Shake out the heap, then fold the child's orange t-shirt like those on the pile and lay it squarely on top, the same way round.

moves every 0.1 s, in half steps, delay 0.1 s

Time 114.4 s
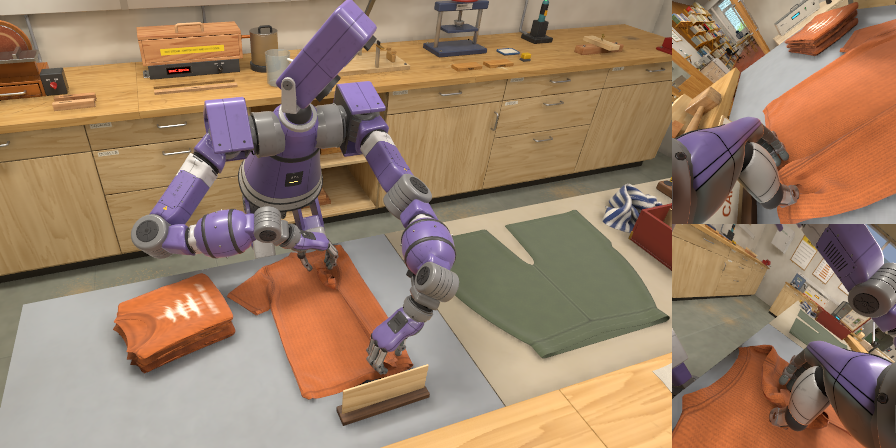C536 R489726508515599505592485535035t515522625i521572626m504572626r488572621e388695495 L532727430506600504588493548037t515480624i521427625m504428625r487427622e546671509

R476500488498502507500 L486502495500494503500
R476500488496502508500 L484500495497494502500
R477500490497504510500 L484498495497492502500
R477500490497504510500 L485500494498492504500
R479498489496504508500 L485500494498494504500
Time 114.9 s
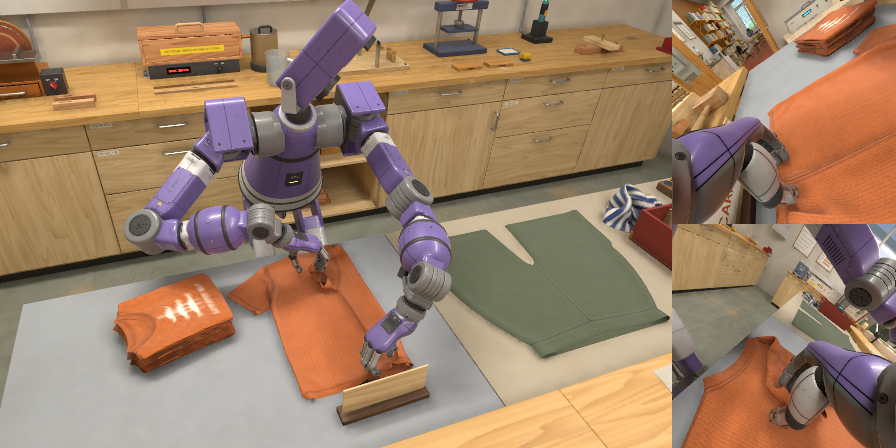C536 R482726505507600502594492532034t515522625i521571625m504571626r488572621e384691495 L527727428504600502584496554036t515479624i521428626m504428625r487427622e547673510

R483498488498506507500 L486498495498492504500
R487496490499508506500 L488494497496488505500
R491486489499510506500 L487488500495486506500
R493478485498512504500 L485480504493484508500
R495472481498514504500 L488474507493482508500
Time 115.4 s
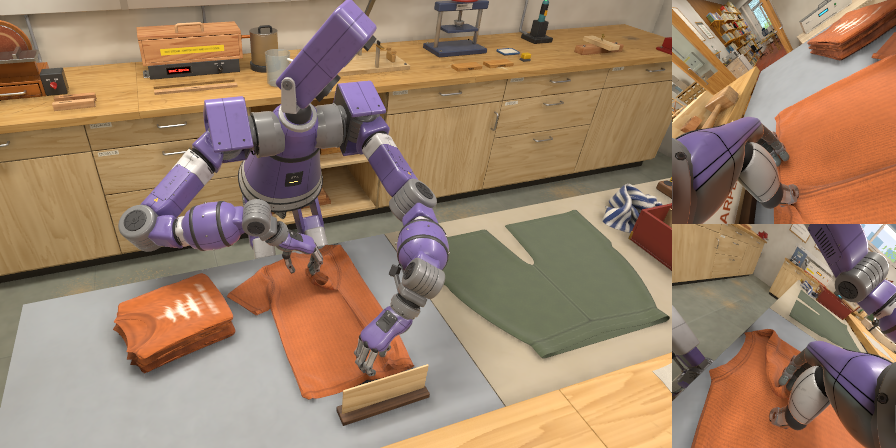C536 R479723501502600500597498524034t515522625i521571625m504571626r488572621e382688494 L523724428499600499578502563036t515479624i521428626m504428625r487427622e552677514

R497472480500514503500 L490472510493482508500
R496470475500516503500 L494472512495484506500
R494470472500516500500 L495470514498488504500
R493470468500516500500 L499470516500490503500
R493468465500516500500 L503470518498490501500
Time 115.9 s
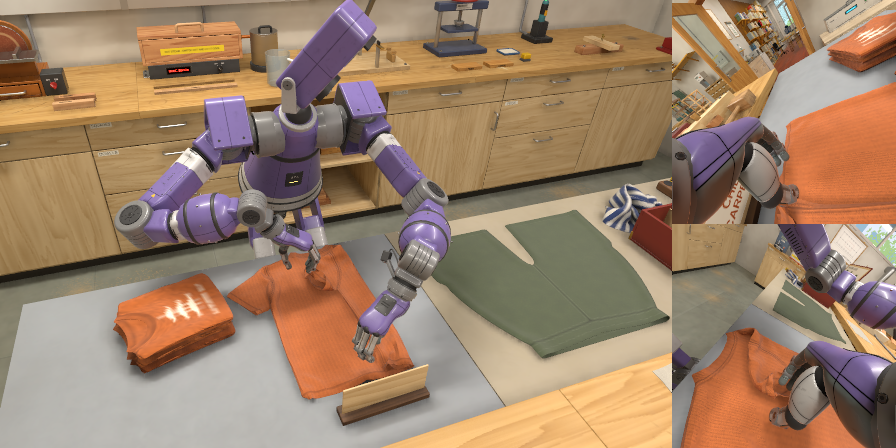C536 R477716495501600500599499512034t515522625i521571625m504571626r488572621e381685493 L522717430495600495569507572036t515479624i521428626m504428625r487427622e559680519

R492466461500518500500 L506468521500488500500
R493466458500518500500 L508466524500490500500
R492466453500516500500 L512466526500490500500
R494466449500516500500 L515466529500490500500
R494464446500518500500 L519462531501490502500
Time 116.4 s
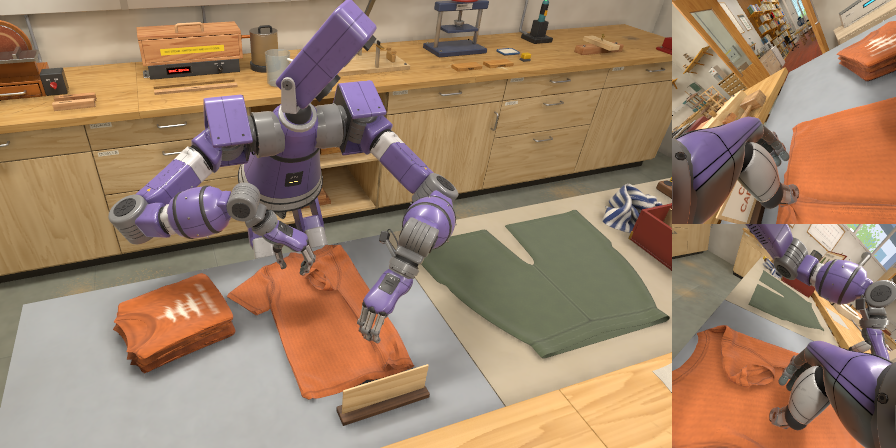C536 R475706483501600500600499495034t515522625i521571625m504571626r488572621e380679491 L525707437495600493561508579036t515479624i521428626m504428625r487427622e568678525

R493460442500518500500 L521460534500488503500e535484529
R492458438500516500500 L524458537498488501500
R493458435500516500500 L526458540500490500500
R492458431498518501500 L530458542500490500500
R493458432498516501500 L532458541500490500500
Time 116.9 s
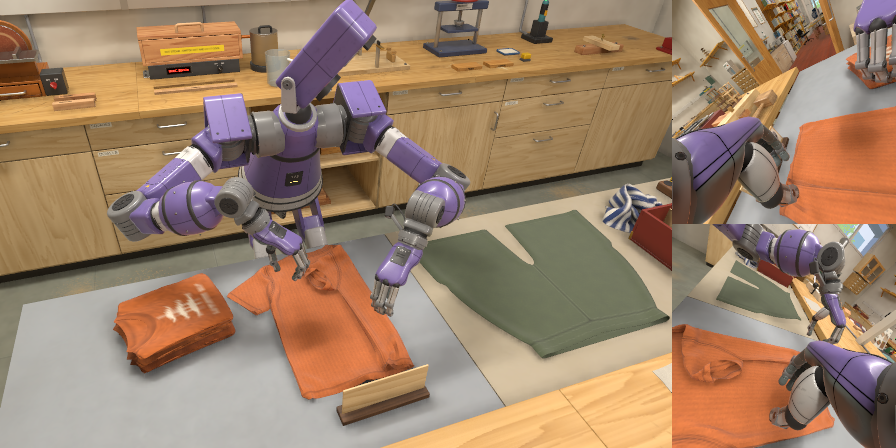C536 R472695466501600500598499479034t515522625i521571625m504571626r488572621e382674487 L531696447495600492552509585036t515479624i521428626m504428625r487427622e578674534

R495474458500510500500 L521472527
R499492486
hold
R500500500
hold
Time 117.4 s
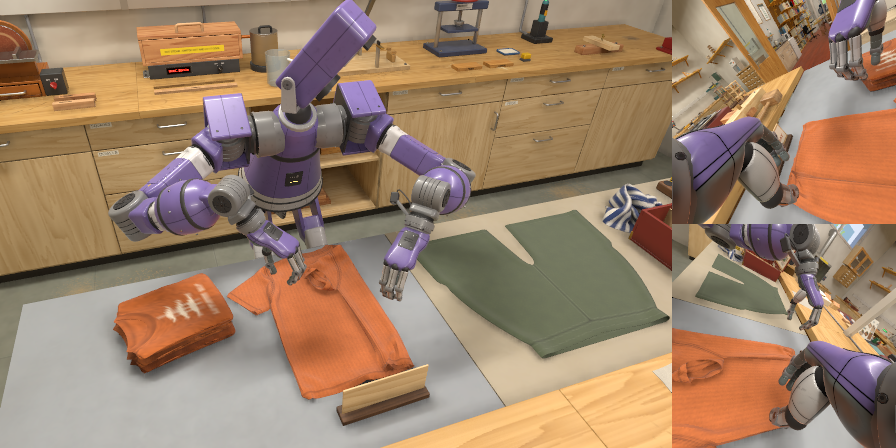C536 R472691460501600500597499474034t515522625i521571625m504571626r488572621e384673486 L534692451495600492550509586036t515479624i521428626m504428625r487427622e580673537

hold
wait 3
R500502490500498500500t500501500i500499500m500499500r500499500 L488510530502508499500t500499501i500503500m500501501r500502500
R498504478 L476522557502516499500t500497500m500501500r500503500
R499506473500496500500 L471528570502518499500t501485497i500509498m500504499
R499506473498496501500 L470526569504520499500t500497500i500502500m500501500
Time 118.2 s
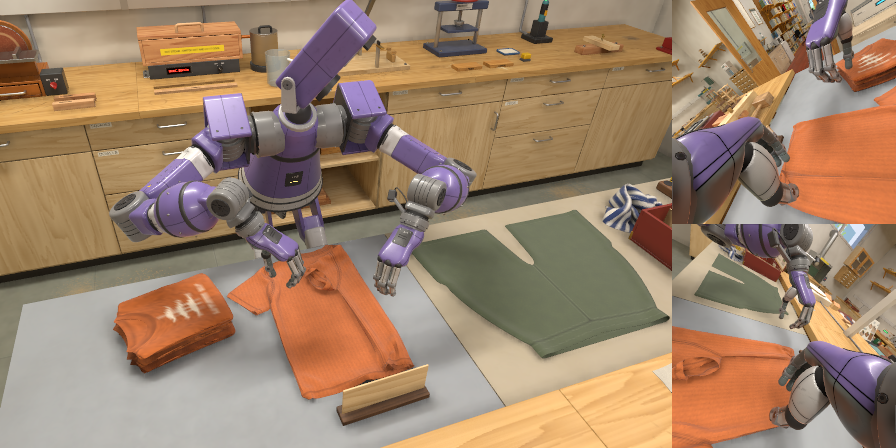C536 R472692457501600500597499475033t515523625i521571625m504571626r488571621e384673486 L531695459496600493556508582032t516477624i521431626m504429625r487430622e582674540

R500506474500496503500 L471526563504520499500t500489498i500506499m500504500
R501506472501496502500 L472526562503520498500t499506502i500496501m500500501
R504508472500496500500 L472526559503518498500t499505501e513504530
R501508472500496500500 L471526560503520500500m500499500
R501508472498496501500 L471526558503520500500
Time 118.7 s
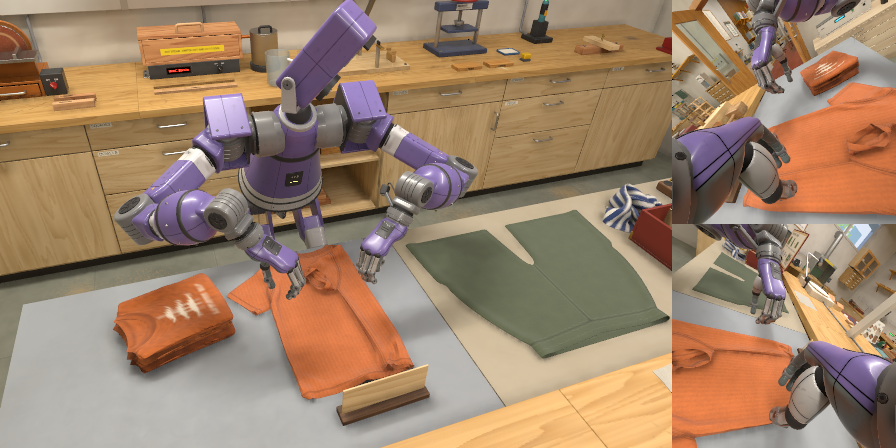C536 R472694450500600500598500479032t515523625i521570625m504570626r488571621e387674484 L523702476497600496570505571028t515474624i521431625m504431626r487430622e585677549

R502506470498496501500 L473528556503520498500
R505508471500496500500 L473528554503520498500
R506508468499494498500 L472528552502520499500
R506508468499494498500 L469528554502518499500
R506508468499496498500 L470528556502518499500
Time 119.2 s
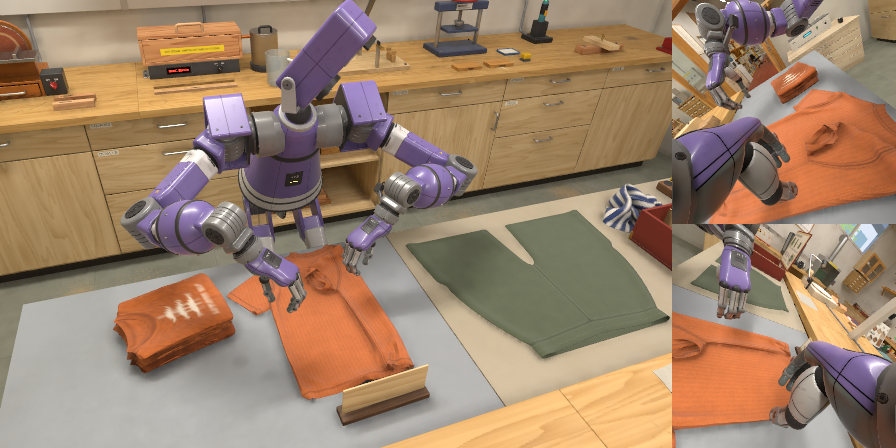C536 R473696441500600500599500484032t515523625i521570625m504570626r488571621e392675481 L515710492498600498583503556029t515475624i521431626m504431625r487430622e587681556

R506508465499494498500e517496489 L468530557502518499500
R507508464499494498500 L469530554502518499500
R509510465500494497500 L469528549502518499500
R507510467500496497500 L471528545502520499500
R507510469499496498500 L476526534502520499500
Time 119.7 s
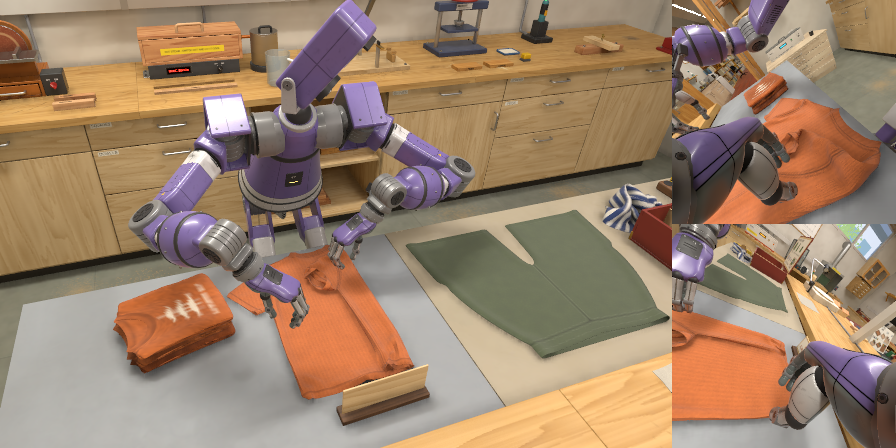C536 R474698433502600500599498489032t515523625i521570625m504570626r488571621e397675479 L508717505499600499590501543029t515475624i521431626m504431625r487430622e587684560

R506508472499494498500 L480526523502518499500
R509510475499494498500 L486524511502512499500
R508510478499496498500 L491524502502508499500
R507510482500496500500 L493522498e495504494
R505510484498496501500 L494518495
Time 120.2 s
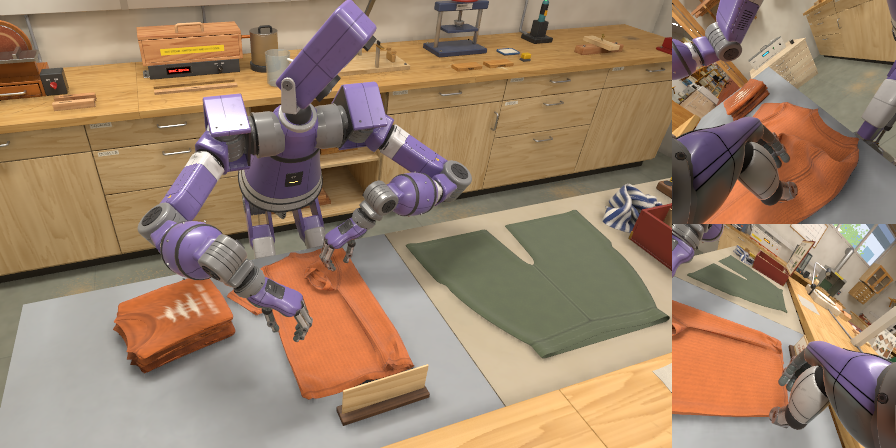C536 R476701425503600500600497494032t515523625i521570625m504570626r488571621e404675476 L504725509500600501595500531029t515475624i521431626m504431625r487430622e585688559

R505510484498496501500 L493510491
R505508486500496500500 L490506487500496500500
R505508486 L488502484500494500500
R506508488500498500500 L485500481500494500500
R506508488 L483500475498494501500
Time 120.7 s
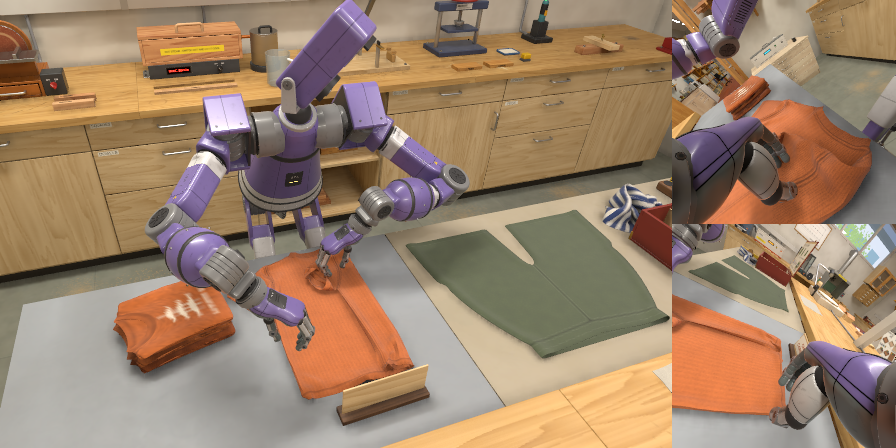C536 R478703422503600500600497497032t515523625i521570625m504570626r488571621e408675475 L501726506500600501594500534029t515475624i521431626m504431625r487430622e583689556

R506508488500498500500 L479500473498494501500
R507510489500498500500 L479500473500494500500
R507508489500498500500 L478500472500494500500
R507508489498498501500 L477500470500494500500
R507508489498496501500 L477500470500494500500
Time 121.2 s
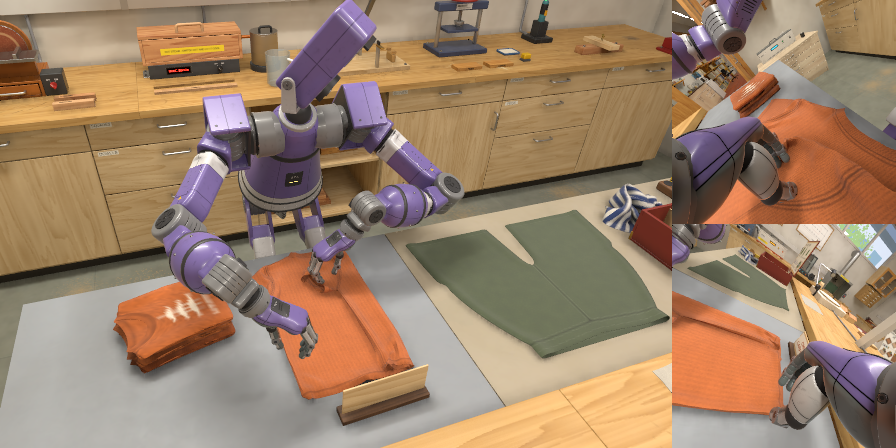C536 R479705419503600500600497499032t515523625i521570625m504570626r488571621e412674474 L495726499500600500592500539029t515475624i521431626m504431625r487430622e578692549

R505508491 L476500473500494500500
R505508491 L476500476500494500500
R505508491500498500500 L476496478500492500500
R507508489 L478492482497492500500
R508508491500498500500 L479484486497492500500
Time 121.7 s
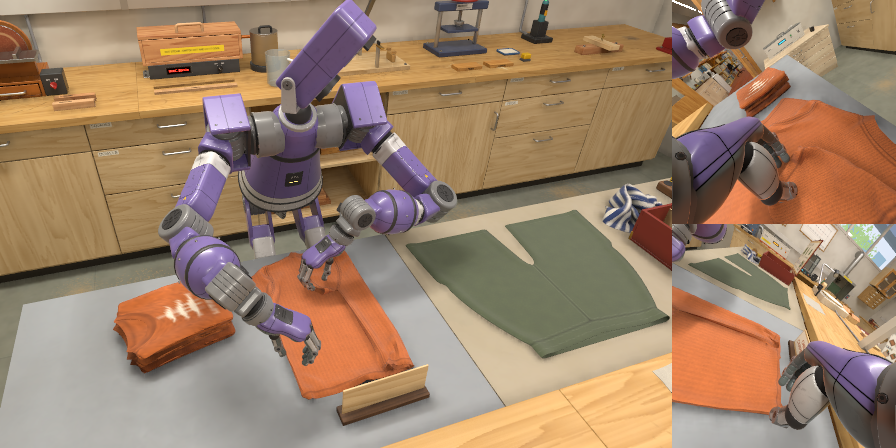C536 R481708416503600500600497501032t515523625i521570625m504570626r488571621e417673473 L489726492500600500589500545029t515475624i521431626m504431625r487430622e571695540

R508510494500498500500 L477476487500490500500
R505510494500498500500 L473470488500490500500
R507510492500498500500 L467468487500488500500
R508510494499496498500 L460468488500488500500
R506512495 L449466486500486500500
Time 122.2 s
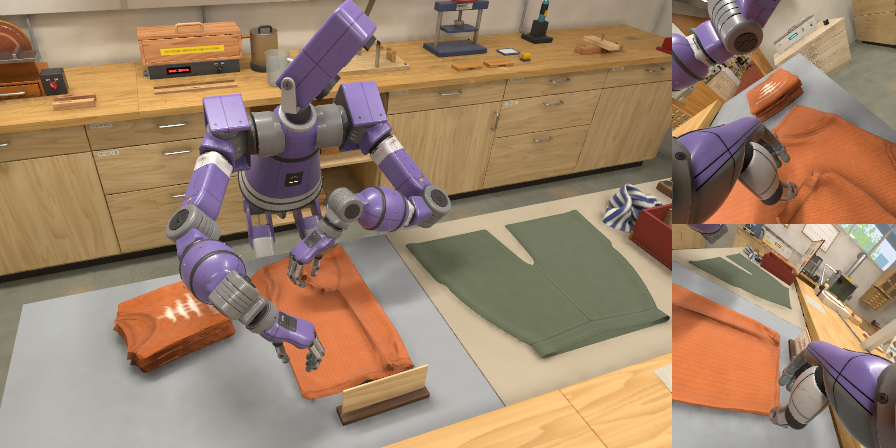C536 R483710414503600500600497504032t515523625i521570625m504570626r488571621e421673472 L481718489500600500584500554029t515475624i521431626m504431625r487430622e564694532

R506512495500498500500 L442466487500486500500
R506510495 L439468489500486500500
R506510495500498500500 L441474490500486500500
R505510496 L441480490500486500500
R505508496500498500500 L446488489500486500500
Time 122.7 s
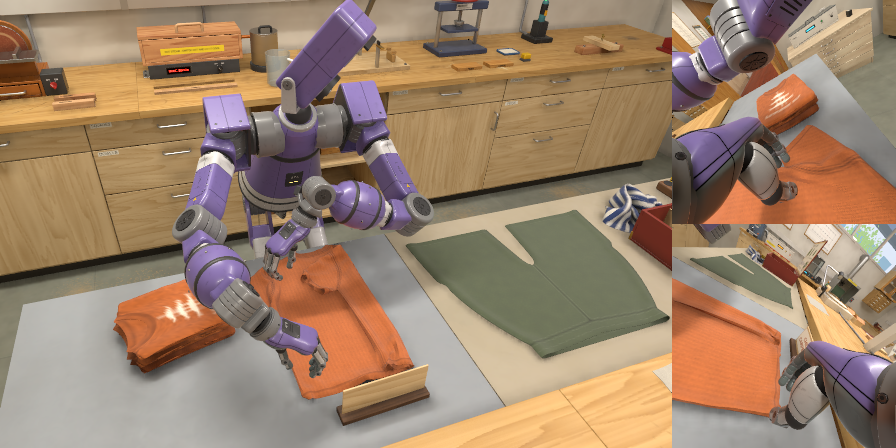C536 R485713413503600500600497506032t515523625i521570625m504570626r488571621e425673472 L465711486500600501576499565029t515475624i521431626m504431625r487430622e549692520

R505508496 L446494489498488501500
R504506499 L449500489498488501500
R504506499500500503500 L451502489500490500500e456494479
R504506499 L454506490500490500500
R504506499 L454510493500490500500
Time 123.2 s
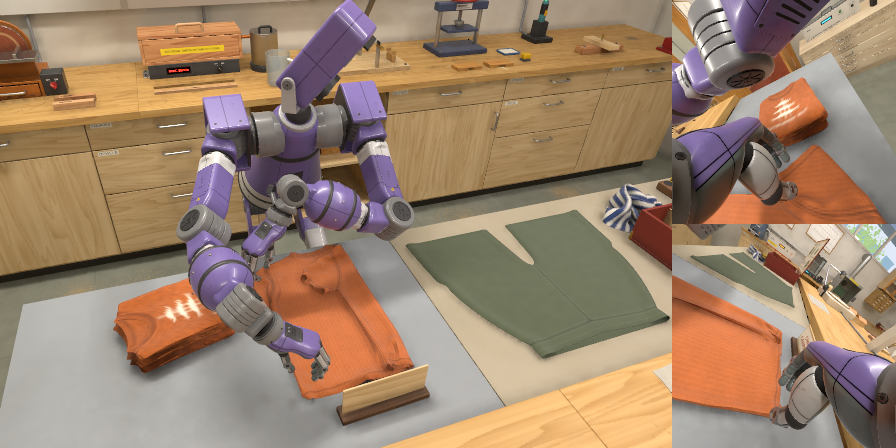C536 R486715412502600500600498506032t515523625i521570625m504570626r488571621e427672472 L451710483500600501569499572029t515475624i521431626m504431625r487430622e536691514

R502506499 L454514493498490501500e462492487
R502506499498500501500 L458518492498490501500e472482484
L475512494e486484488
L492504499500498500500e495494496
hold
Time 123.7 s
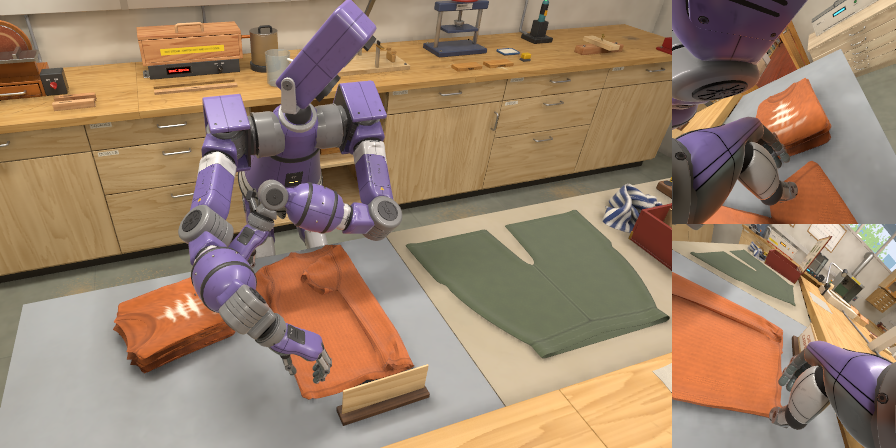C536 R486716412502600500600498506032t515523625i521570625m504570626r488571621e428673472 L443713482500600500564500577029t515475624i521431626m504431625r487430622e530689511

hold
hold
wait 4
R498510501 L499512498e504498499
R498520501 L499526498e507496499
R500528500 L500536497e510492497
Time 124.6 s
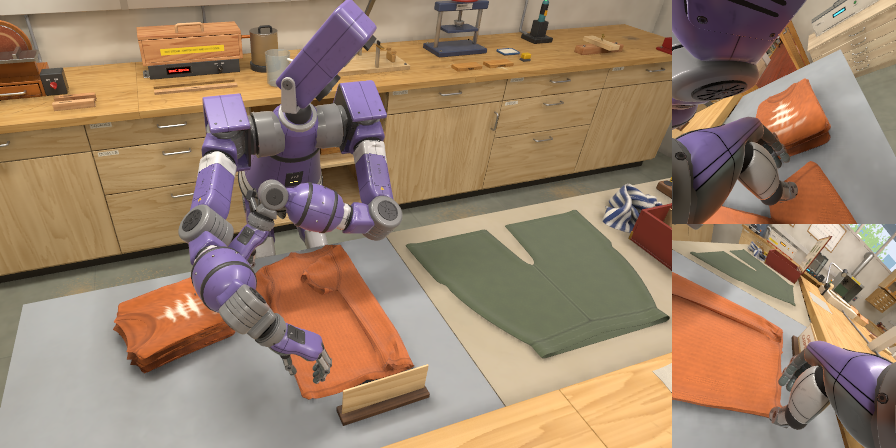C536 R486717412502600500600498506032t515523625i521570625m504570626r488571621e428673472 L443714482499600500564500577029t515475624i521431626m504431625r487430622e530689511

R500532500 L499538496e510490497
R501536502503500500500 L498542497e506500501
R500532500 L496540498
R501528502500498500500 L499536498500500500500
R500522500 L499528498
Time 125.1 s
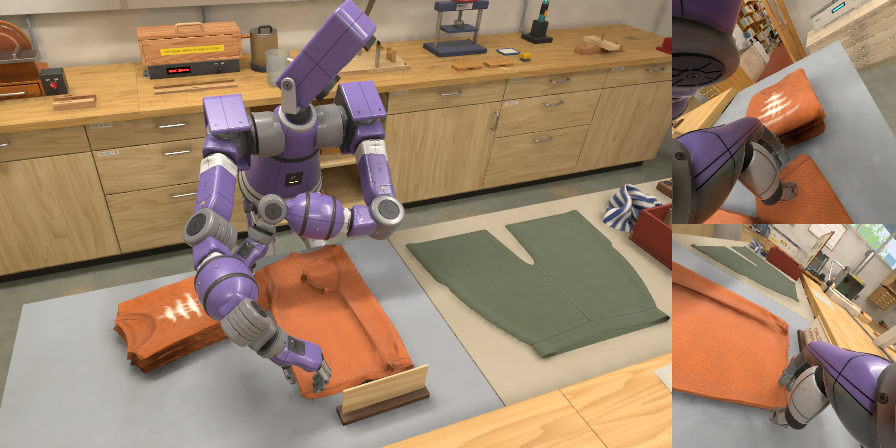C536 R486726412502600501600498506032t515523625i521570625m504570626r488571621e430676473 L443725481500600501564500577029t515475624i521431626m504431625r487430622e532689512

R500514500 L498516501
L500506500
hold
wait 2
R500502500 L500502500
R500506500 L500504500
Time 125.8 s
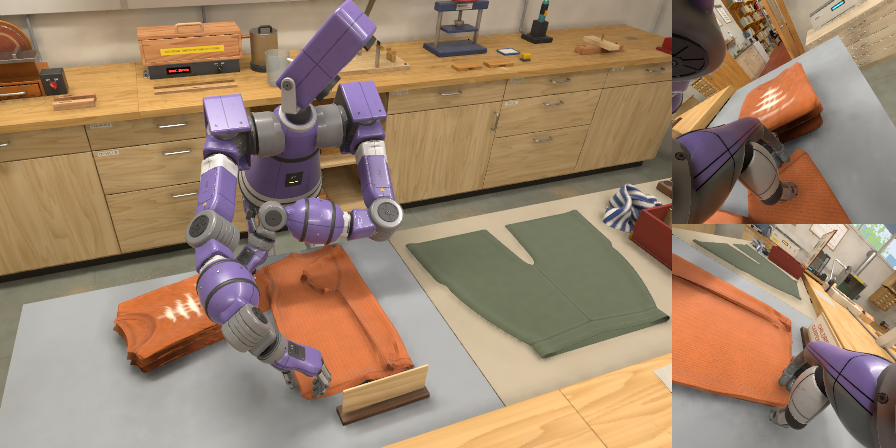C536 R486728412502600500600498507032t515523625i521570625m504570626r488571621e431676473 L442728481500600500564500577029t515475624i521431626m504431625r487430622e532691513

R500506500 L500506500
R500506500 L500506500
R500506500 L500506500
R500508500 L500508500
Rm499501500
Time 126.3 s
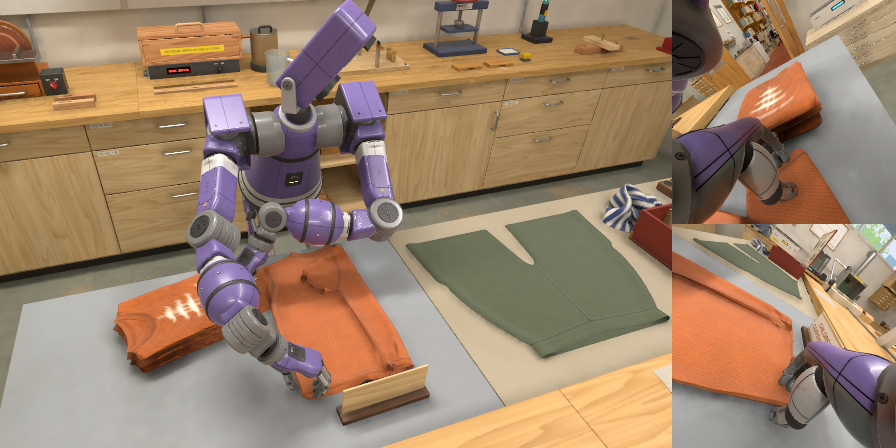C536 R486729412502600500600498507032t515523625i521570625m504570625r488571621e431677473 L442729481500600500564500577029t515475624i521431625m504431625r487430622e532691513

hold
hold
R500506500t500506499i500496500m500496500r500495500 L501506502t500494500i500505500m500504500r500505500
R503506500 L505506504
R506506501t500505500m500496501r500495500 L506506505t500494500i500505500m500504500r500505500
R504504499t500503500i500496500m500496500r500495500 L506504505t500495500i500505500m500504500r500505500
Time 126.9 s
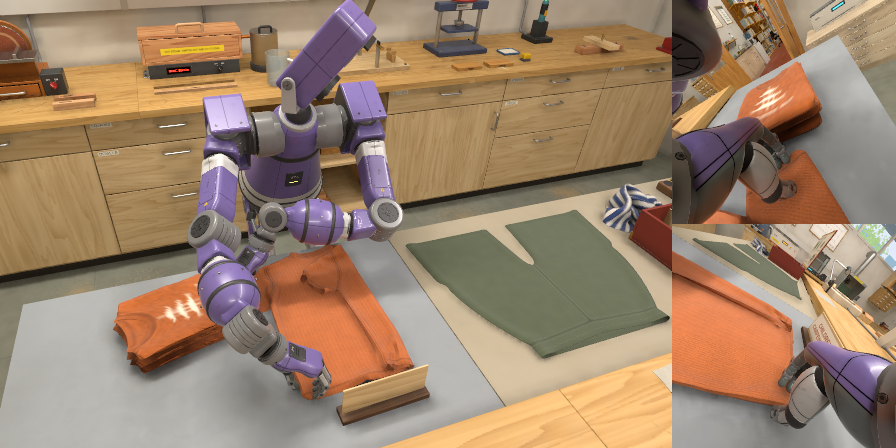C536 R487729413502600500600498507025t515527624i521567625m504567625r488567621e432677473 L442729481499600500564501576022t515472625i521434625m504434625r487434622e532691513

R503504500t500503500i500497500m500496500 L505504506t500496500i500505500m500504500r500505500
R503506500t500504500i500497500m500496500r500495500 L505506506t500496500i500505500m500504500r500505500
R506506501i500496500m500496500r500495500 L505506506t500495500i500505500m500504500r500505500
R506506501t500504500m500496500r500495500 L506506505t500495500i500505500m500504500r500505500
R506506501t500504500i500497501m500496501r500495500 L506506505t500495500i500505500m500504500r500505500
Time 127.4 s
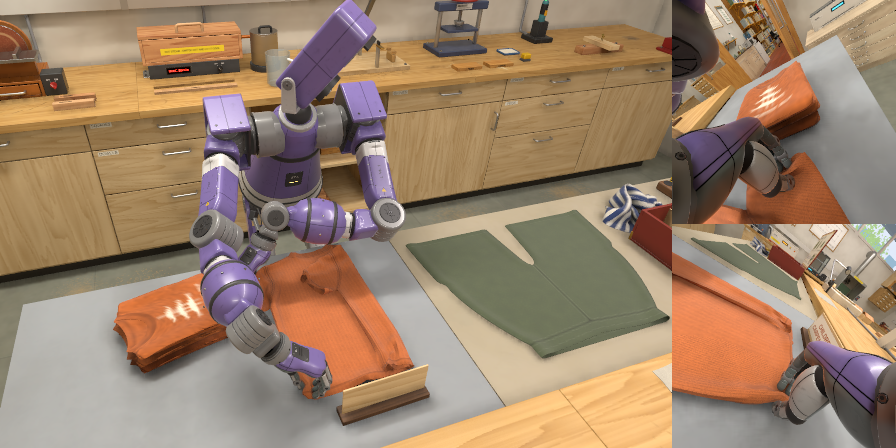C536 R489729413502600500600498507013t515532624i520560625m504560624r488559622e433676473 L444729483499600500564501577007t515464625i521442626m504441625r487442622e534692514

R506504501t500504500i501497501m500497501r500495500 L505506506t500495500i500506500m500504500r500505500
R504506499t499504500i501497501m500496501r500495500 L504506505t500495500i500506500m500505500r500505500
R503506500t499505500i500496500m500496500r500495500 Lt500493500i500507499m500505500r500506500
Rt500505500i500496500m500496500r500495500 Lt500492499i500503499m500505500r500506500
Rt500506500i500495500m500495500r500495500 L501506502t500496499i500502499m500506500
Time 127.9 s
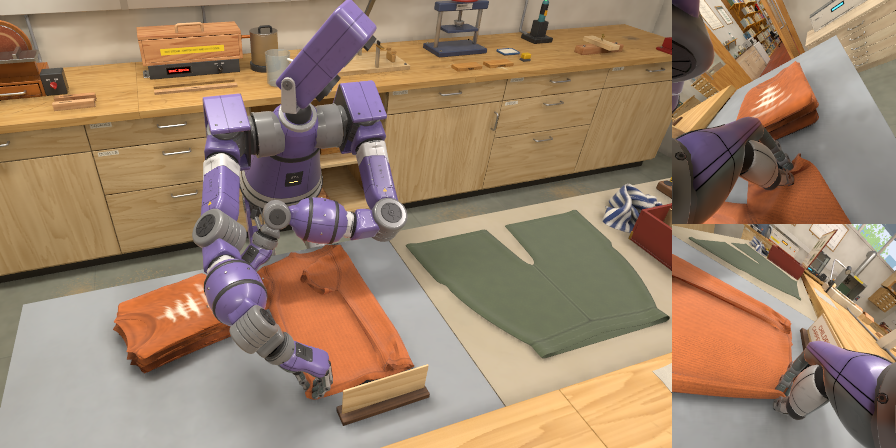C536 R490729413502600500600498507002t515537625i521554625m504554625r488552622e435676473 L444729483499600500564501577000t515461626i521446627m504446626r487449622e534692514

Rt500508499 Lt500497498m500506499
Rt500504499i500494499m500495500 L501504502t500493498i500505499m500502499
Rt501514495i499493497m500497498 Lt502476492i499514495m501505497
Rt503532487i498484493m501492496 Lt505460481i498522489m501509494
Rt506547475i497476488m501489493 Lt507451471i496529485m501514492
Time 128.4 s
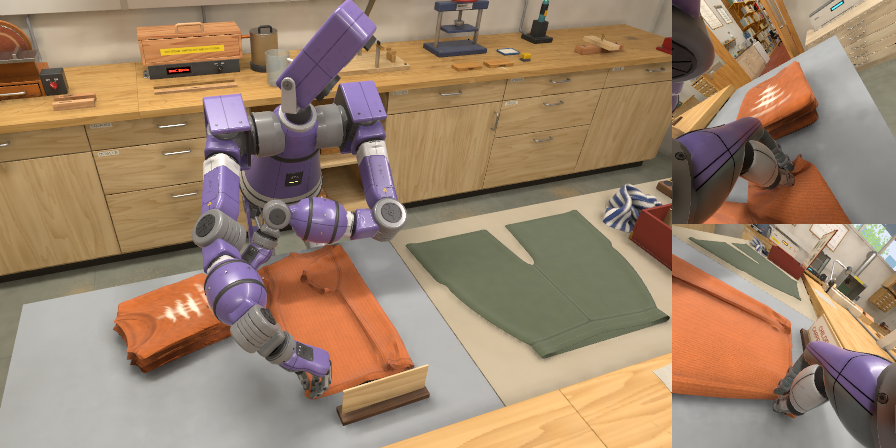C536 R490729413502600500600498507000t515535626i521550625m504550625r488547622e435676473 L445729484500600500564500577000t515461626i522448626m504449626r487453622e534692514

Rt507550471i498474486m501487493
Li496530484m501512493
hold
hold
hold
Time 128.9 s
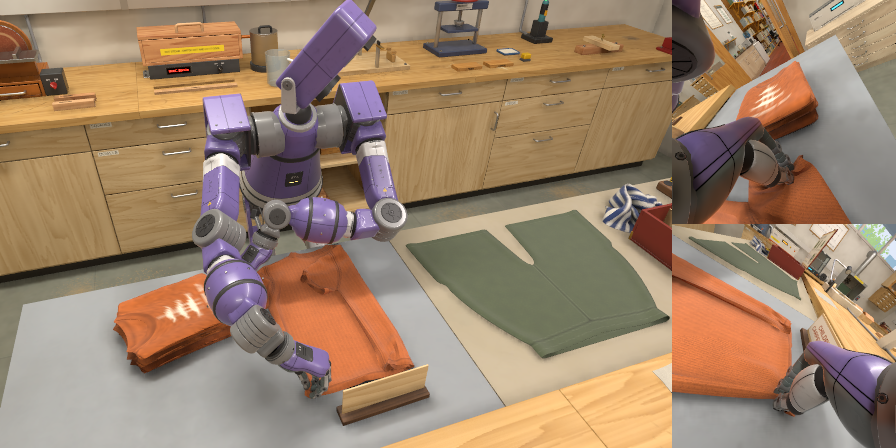C536 R490729413502600500600498507000t515537626i521551626m507550625r488547622e434676473 L445729484500600500564500577000t515460626i522448626m502453623r487454622e534692514

R498504501 L503494500
R498500501 L503486500500502500500
R501496502 L504478502
R503492500 L507472502498504501500
R504488502 L511470504498506501500
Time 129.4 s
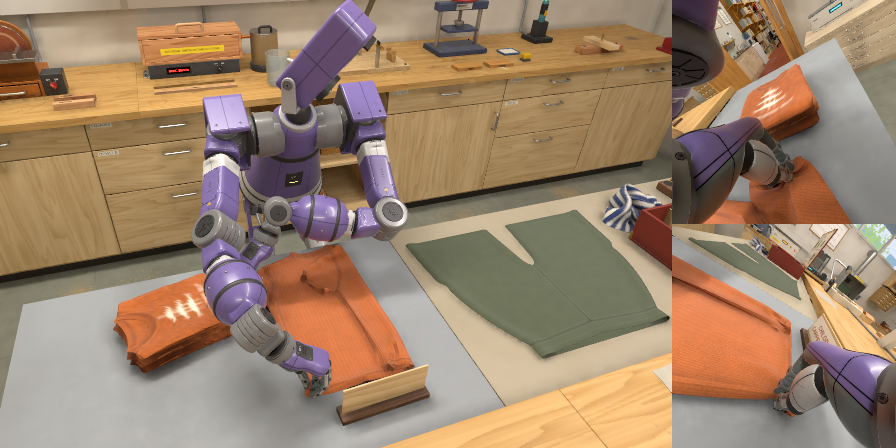C536 R490729413502600500600498507000t515537626i521551626m507550625r488547622e434676473 L445726484500600500565500576000t515457625i522446627m503454623r487454622e535691513

R507486502 L515470506498508501500t507456473
R508488504 L519468508500510503500m502508496
R511488504501500502500 L525468509498512504500
R511488504500498503500 L529470511498516504500
R514486505 L533470513498518507500m498510494
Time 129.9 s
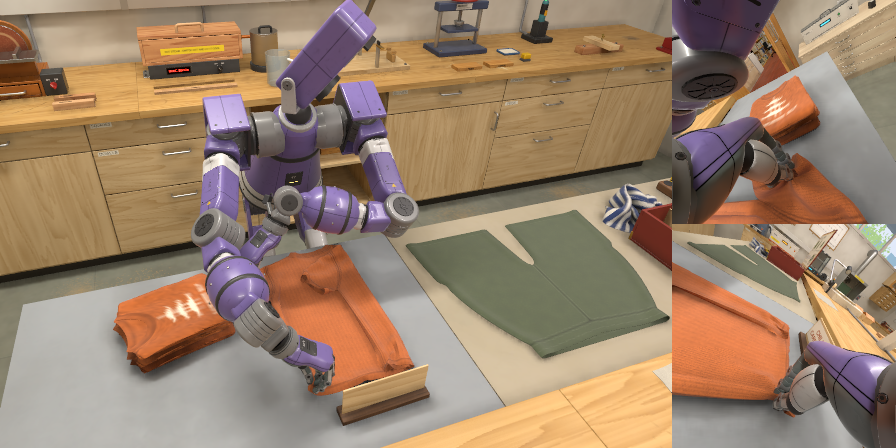C536 R492725414501600501600499508000t515537626i521551626m507550625r488547622e435675473 L451717486497600498573504568000t517456625i523445627m507452624r487454622e543687514

R515488506 L538472516498520507500
R516490508501498502500 L543474517498522507500e560480522
R519492508500498503500 L546478517498524507500
R522492508500498503500 L549482518496526508500
R522496508 L552486521497526510500
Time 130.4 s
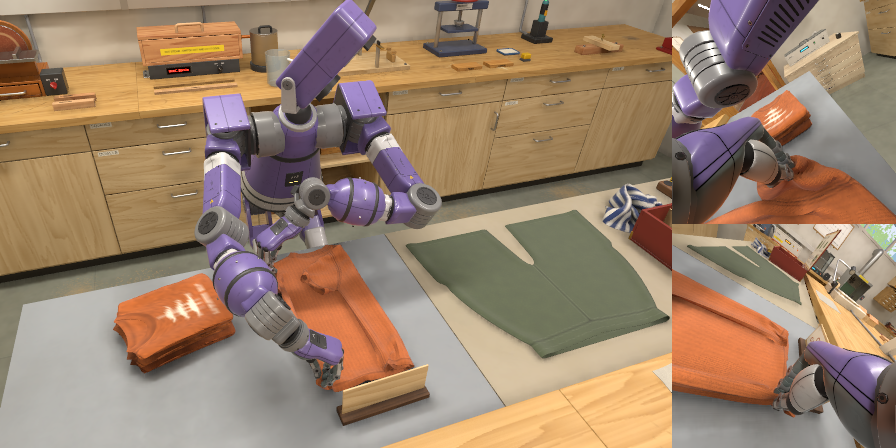C536 R496723415499600500600501509000t515537626i521551626m507550625r488547622e436674473 L461710490490599497584510553000t517456625i523446627m508451624r487454622e556683518

R522496508500498503500 L554490521497528510500
R522498508 L556496520496528508500
R522498508500498503500 L553500520496528508500
R520502510 L552504521497528510500
R520502510500498500500 L550508519499528508500
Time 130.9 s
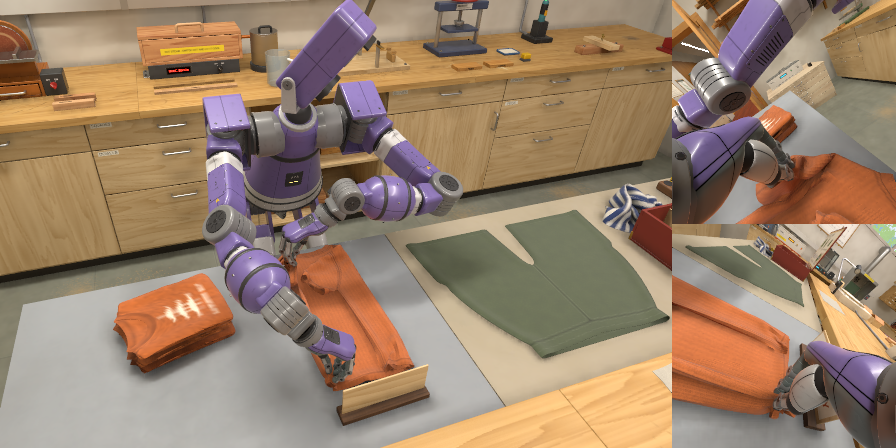C536 R502722418497600500599503511000t515537626i521551626m507550625r488547622e441673473 L475709495481598497593519530000t517456625i523446627m508450624r487454622e572681531

R520506510500498500500 L548512516498526507500
R518506507500498503500 L545516516496524508500
R515508506500498503500 L539522515495522506500
R515508506 L535524513496518505500
R512510506 L531526511498516504500
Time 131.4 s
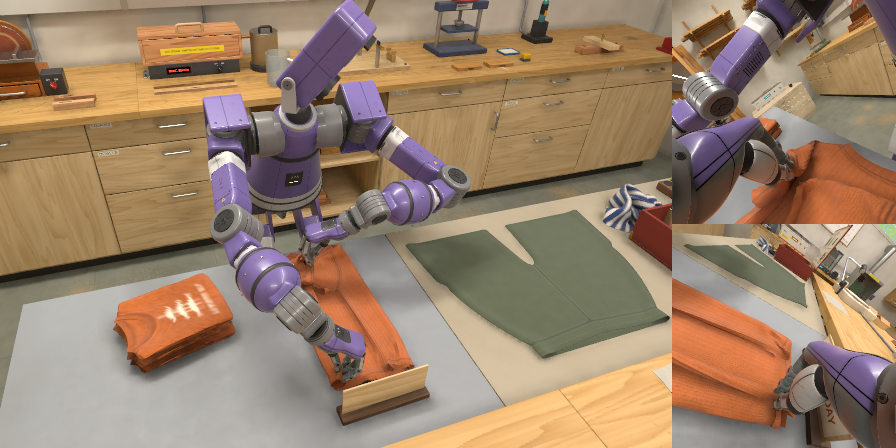C536 R507723420495600500599505512000t515537626i521551626m507550625r488547622e445672474 L487713500473596499596527509000t517456625i523446627m508450625r487454622e580683543

R511510504498498501500 L527528509500514503500e509504521
R508512504 L522528508500512503500
R507510502 L518528507500510503500
R504512502501500502500 L512528506
R504510502 L508526504500504500500
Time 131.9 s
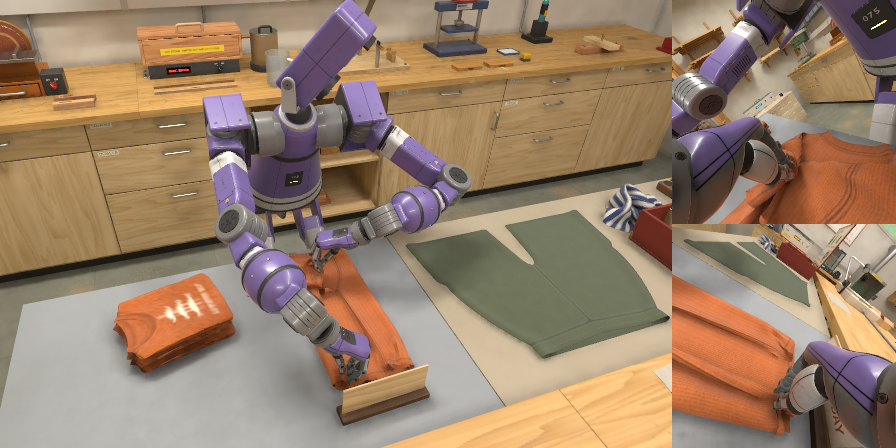C536 R509726421495600499599505513000t515537626i521551626m507550625r488547622e448673475 L493721502470595501595530498000t517456625i523446627m508450625r487454622e582686549

R503510500 L504526502500504500500
R500508500 L503522500
R500506500 L500512500
L500504500
hold
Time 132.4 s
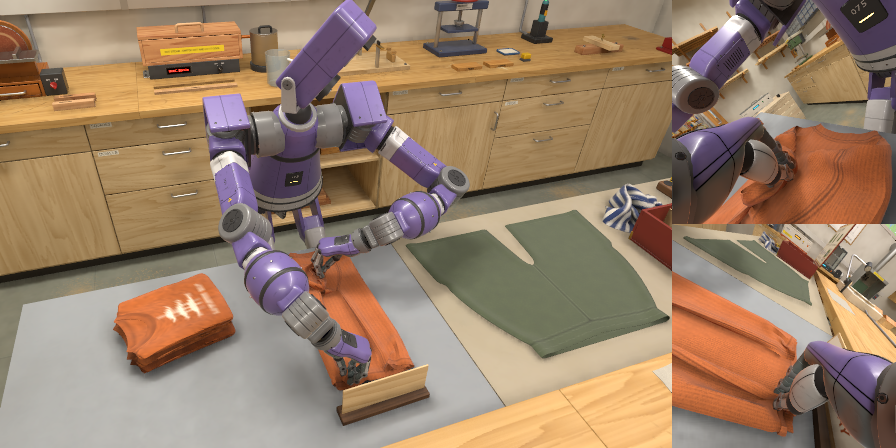C536 R510728421494600500599506513000t515537626i521551626m507550625r488547622e449673475 L494725502470595502595530496000t517456625i523446627m508450625r487454622e581687550

hold
hold
hold
hold
hold
L500500500498500501500
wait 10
R503498500t506546474i497475487m498488493r500501500 L503500500499500496500t504459475i495529485m497510494r500498500
R504498502t503528487i498490494m498498496r499509501 L503500500499500493500t502478488i497512494m497501497r500491501
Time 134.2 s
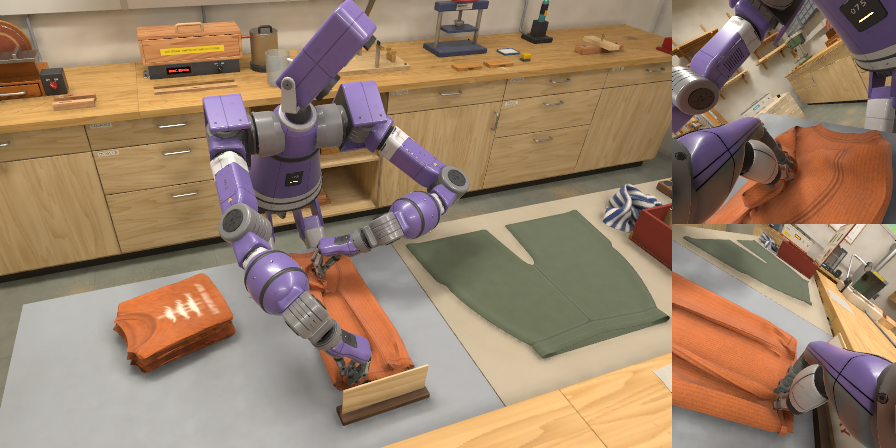C536 R510728421494600500599506513000t515537626i521551626m507550625r488547622e449673475 L494725502469595501595531496000t517456625i523446627m508450625r487454622e581688551

R507498502t500499497i500511500m498514500r499517501 L504500499499500493500t499507498i498493499m499486500r499481501
R507498502499502498500t500483499i500519500m499518500r499526501 L506498501501500492500t500523500i499484499m501481501r500479501
R508496504t500479500i501520499m499518500r501518500 L508498501500500490500t500527501i500480499m500481502r501487499
R505498504500502500500i500513499m500511500r501509499 L508498501498500491500t500519501i500486499m500487501r501491499
R510498503502502499500t500495500i500504499 L511500501498498491500t500506500i500496500m500494501
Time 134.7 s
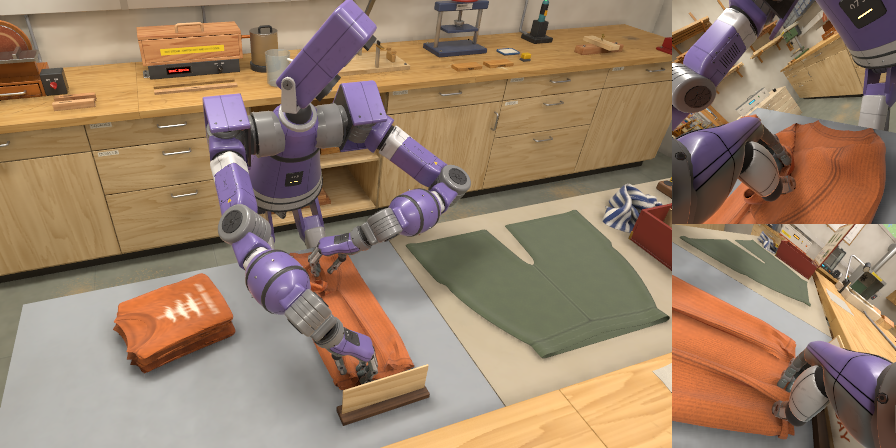C536 R511727421495600499599505512027t515526624i521569626m504568625r487572623e449674475 L495725502477597501597523496026t515473624i521432626m504434624r487432623e582686549

R512498503500504497500 L514500502501498492500i500501500
R512498506 L517500502501498492500t500499500
R512500506500504500500 L520500503501496492500
R515500506502504499500 L525500503499496493500
R515500506500504497500 L528500504499496493500
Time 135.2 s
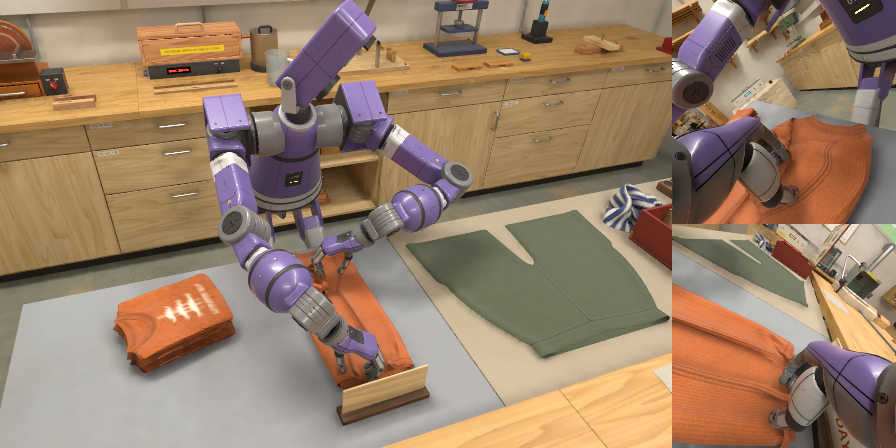C536 R514727422496600500599504509037t515521624i521573625m504573625r488573622e449674476 L500725503484599500599516498037t515479624i521427625m504427625r488428622e584683550

R515500506500504497500 L530500502500496490500
R515500506499504498500 L530500502500496490500
R515500506499504498500 L530502502501498492500
R514500505500504497500 L528502501501498492500e512482509
R511498504500506497500 L526500498499496493500
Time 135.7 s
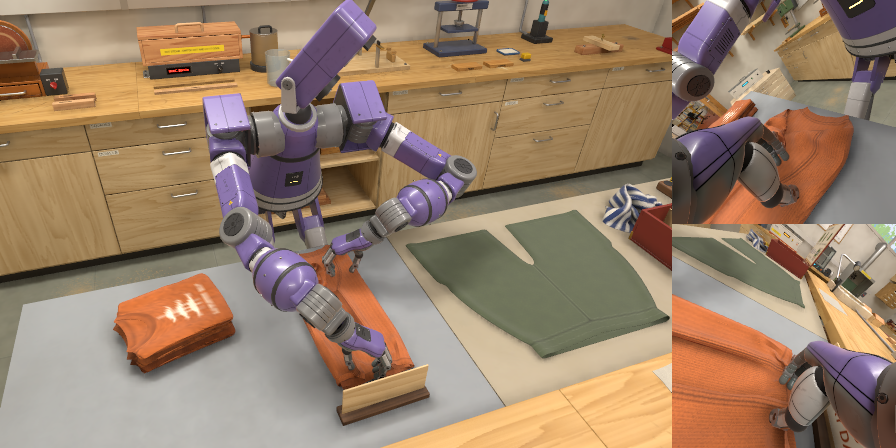C536 R519727424498600500600502505037t515521624i521573625m504573625r488573622e449676476 L509725503493600500600507502037t515479624i521428625m504427625r488428622e587679554

R509496505500508497500 L522496498499492493500
R506492505500512497500 L522492498501490494500
R508488507501514494500 L518486497500486497500
R505480506499514493500e465510494 L518478494500484497500
R501476507499514493500 L518472494500484497500
